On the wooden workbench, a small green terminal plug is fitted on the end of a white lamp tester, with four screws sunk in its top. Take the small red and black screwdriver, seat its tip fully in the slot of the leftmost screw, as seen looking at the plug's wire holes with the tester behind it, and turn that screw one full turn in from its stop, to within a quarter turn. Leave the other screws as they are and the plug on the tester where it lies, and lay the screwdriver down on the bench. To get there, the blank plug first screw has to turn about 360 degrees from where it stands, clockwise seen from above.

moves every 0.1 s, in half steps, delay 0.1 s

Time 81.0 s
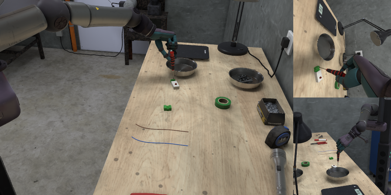C534 R529623509543580458577492563005t522533625i515561626m507545563r490543556l478542551e432561445

R483460421506518503500t497511497
R480466389512536510500
R480474371518552513500t497511497
R481482370521562514500
R482490376523568513500
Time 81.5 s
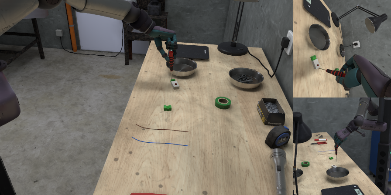C534 R526617493532584456587492548005t519533625i515560626m507545563r490543556l478542551e432542438

R483494385524570512500i502489497
R484496388525570509500t499511497
R484494391526568507500
R485496393527568504500e512470458
R483496394528568501500
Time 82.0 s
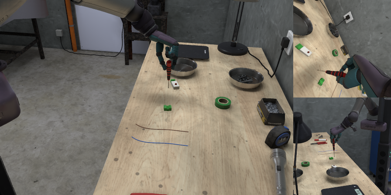C534 R523616471507593463600494504005t517533625i516561626m507545563r490543556l478542551e433533431

R483498394526568498500
R483500394527568495500
R482500397526568493500
R481502395525568491500
R479504396524568490500
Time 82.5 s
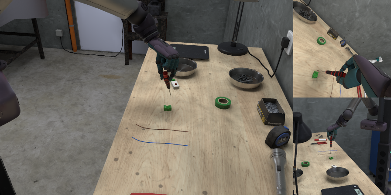C534 R520617452496598480591495459005t517533625i516561626m507545563r490543556l478542551e434525422

R479506396523568488500t499511497
R479506396521568484500
R477508397520568483500
R476510398519568481500
R475512396517568480500
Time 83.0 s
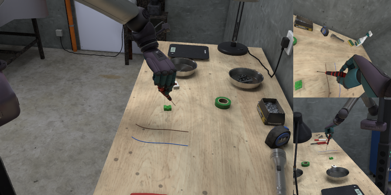C534 R516618433500600497563497423005t516533625i516561626m507545563r490543556l478542551e432519416

R475514396515568476500e499488476
R475516396512568476500e501492479
R473522392509568475500
R469528390508568476500
R466538383505568475500
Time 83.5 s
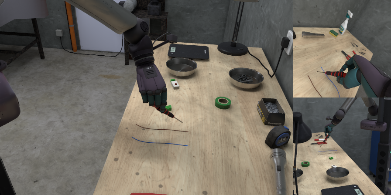C534 R512622413516599503523499403005t516533625i516561626m507545563r490543556l478542551e431516412

R464548379503566476500
R460568381501552479500
R459582395501536484500
R460584424500520491500
R467576454
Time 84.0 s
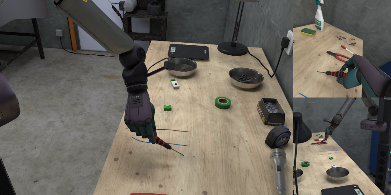C534 R506633391530595496487500401005t516533625i516561626m507545563r490543556l478542551e434518411

R467570481
R468566494
R470568502
R474564502e520540517
R482556500
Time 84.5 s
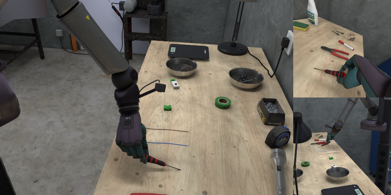C534 R501647388531595495484500401005t516533625i516561626m507545563r490543556l478542551e437525414

R487542500
R492526502
hold
hold
hold
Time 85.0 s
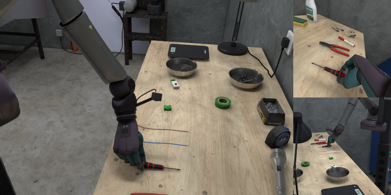C534 R499654388531595495484500401005t516533625i516561626m507545563r490543556l478542551e440530416

hold
R497498499500500500500
hold
hold
hold
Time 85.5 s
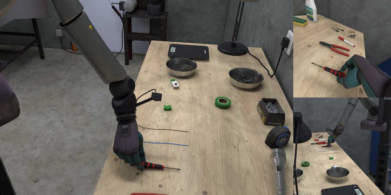C534 R499654388531595495484500401005t516533625i516561626m507545563r490543556l478542551e440530416

hold
hold
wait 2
Rt500511497
Rt500505499i501495499
Rt500499500i500501500
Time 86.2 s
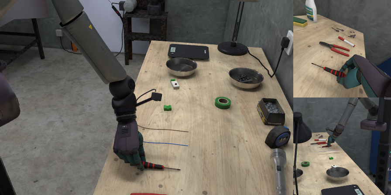C534 R499654388531595495484500401006t516532625i516561626m507545563r490543556l478542551e440530416

Rt500498500i500502500
Rt500496500i499504500
Rt500490499i499510499m500499503r500498502l500499502
Rt499490499m500498504r500499504l501498503
Ri499505499m499499507r500498507l501498506
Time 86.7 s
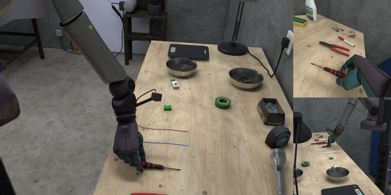C534 R499654388531595495484500401016t516526625i515568626m507544565r490542557l478541552e440530416

Rt500499500i500501500m499499507
R498488501t500502500m499500506r500500504
R498472501m500500502r500500502l500500502
R494444501m500501502r500500502l500500502
R485416501t500498500i500502500
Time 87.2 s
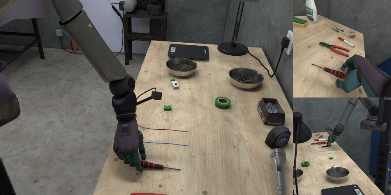C534 R499652388531595495484500401019t515523624i515571625m506543572r490541564l478539558e439529415

R472398503t500486500i500514500r500500502
R463394506t500474500i500525500m500500501r500499501
R460406505t500471500i500528499
R464426505t500477498i500520498
R474450502i500511498
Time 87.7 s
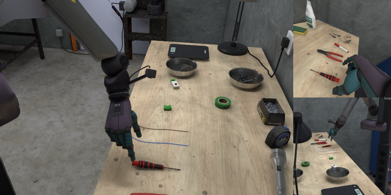C534 R494634389531595495484500401061t515496625i515598625m506544574r490540566l478539559e430515413

R485472501
hold
Rt500499500
hold
hold
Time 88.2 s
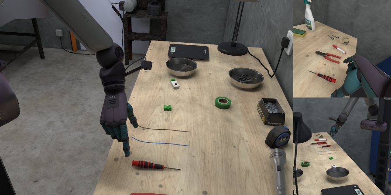C534 R492629389531595495484500401072t515488623i515606624m506543574r490540566l478539559e425510412

hold
hold
hold
R500498500
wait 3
R499498503500498500500t500502501i500499501
R505498522499490503500t500516502i500489502
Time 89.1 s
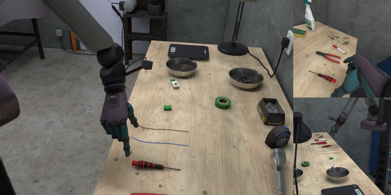C534 R492629389531595495484500401072t515488623i515606624m506543574r490540566l478539559e426510412

R515496546499478503500t500511501
R528496584498462505500t500512501i500485501e501508515
R541494616497448506500t500506500i500488500
R550494639497440506500i500490500
R554494650497436506500t500502498i500489500
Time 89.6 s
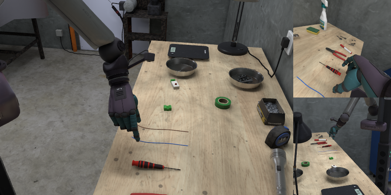C534 R497629402528596500504499400046t515504626i515587626m506543574r490540566l478539559e425511414

R557496655496436505500t500507499i500496500
R556496658496436505500t500510500i500496500
R555500656493436504500t500506500
R556500658493438504500t500502500i500493499m500500499
R557504655493438504500t500502500i500498500m500500501
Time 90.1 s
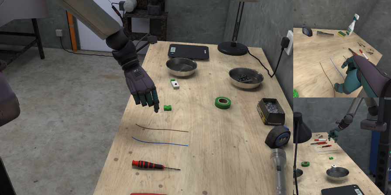C534 R508628432522597507545496411034t515512625i515579626m506543574r490540566l478539559e426516421

R556506658495436503500t500503500i500499500m500500501e529556530
R557510655494436501500t500504500
R556512654494434501500i500496500m500500499
R555516652493434499500t500500499i500499500m500500499
R553520648493432499500t500501500i500501500
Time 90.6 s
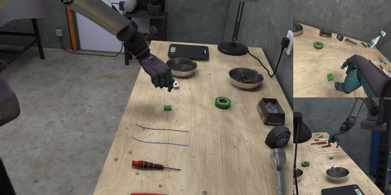C534 R519630462516598511578494437029t515516625i515575626m506543574r490540566l478539559e431526427

R552524642493432499500
R549528632492430497500
R545532621492430497500
R540538607492430497500
R534542591494434497500
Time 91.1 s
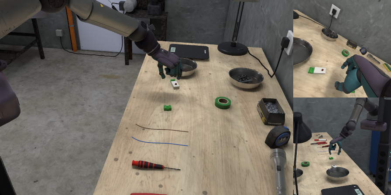C534 R528636489511599511597492479029t515516625i515577626m506543574r490540566l478539559e437543432

R527544574495438494500
R521538552497448495500
R515530533497460495500
R508518516
hold
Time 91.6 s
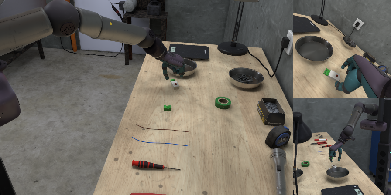C534 R533643502509599510598489515029t515516625i515577626m506543574r490540566l478539559e442559432

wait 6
R496498497
hold
R496498497
hold
R496498497
hold
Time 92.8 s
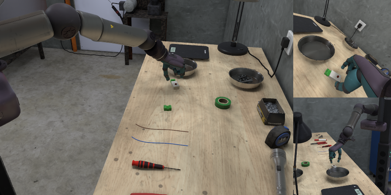C534 R533644502510599511598489518029t515516625i515577626m506543574r490540566l478539559e443561432

hold
R497508499
R498518501
R499530503
R501536502
R501536502
R500536500
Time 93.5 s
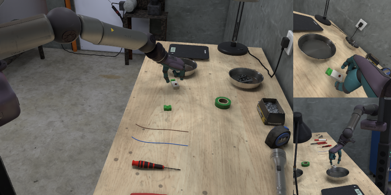C534 R533648503509599511598489518029t515516625i515577626m506543574r490540566l478539559e443565433

R497530499
R496524497
hold
hold
hold
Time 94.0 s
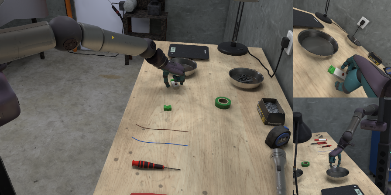C534 R534653503510599511598489518029t515516625i515577626m506543574r490540566l478539559e442571434

Rt500505500i500495500
hold
Ri500495500
Rt500505500i500494500
Rt500505500
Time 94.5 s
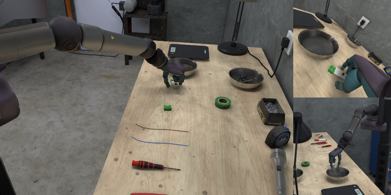C534 R534653503509599511598489518025t515519625i515573626m506543574r490540566l478539559e442571434

Rt500505500i500494500
Rt500505500i500494500
Rt500506500i500494500
Rt500506500i500494500
Rt500507500i500494500
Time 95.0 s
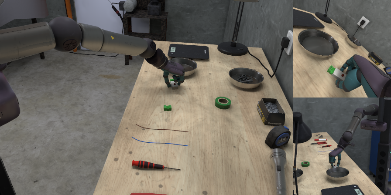C534 R534653503509599511598489518017t515523625i516565626m506543574r490540566l478539559e442571434

Rt500503499i500497499
Rt500507498i501494498
Rt501511497i502490496m500500497r500500497l501500498
Rt501514496i502488496
Rt501514497m500500497r500500497l501501497
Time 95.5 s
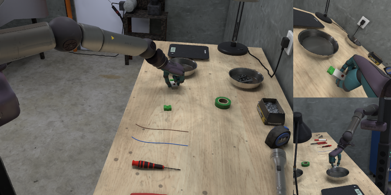C534 R534653503509599511598489518013t515524625i516561625m506544573r490540565l478539559e442571434

Ri501490497m500500497r500500497
Rm500500497l501500498
Rm500500497r500500497l500500498
hold
Rt501513497i502489497m500500497r500501497l500500498
hold
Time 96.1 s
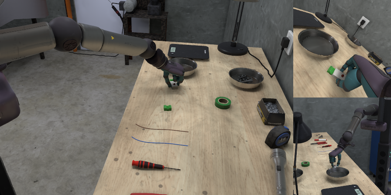C534 R534653503509599511598489518013t515525624i515561625m506544568r490540560l479540554e442571434

Rm500500497r500501498l500501498
R499500498
R499498498500498500500m500501498r500501498l500501498
R498498496500492500500
R497498495500486500500
